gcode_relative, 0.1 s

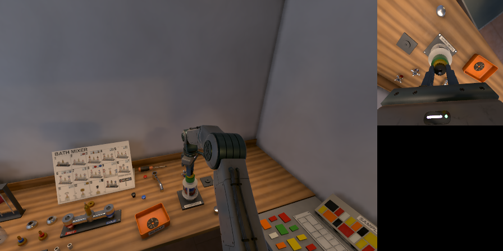R 694 13 207, 0 0 -100, -83 56 0, 28. Base. Camera 14 134 838, 88 -15 -45, -16 -99 0

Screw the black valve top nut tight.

G91 G1 X0.0 Y-0.1 Z0.0 A0.5 B-0.1 C-11.8 S20.1
